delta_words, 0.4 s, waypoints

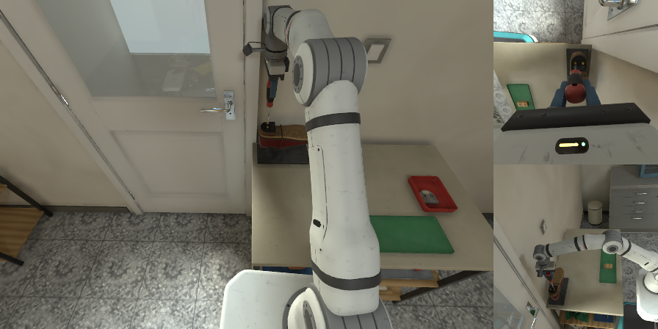R 89 465 721, 0 100 3, -9 -3 100, 31. Base. Head 5 50. Camera 820, 0 77 64, 100 0 0

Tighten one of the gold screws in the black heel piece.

R down 10 near 2 cw 25 tipleft 1 close 9 E500499
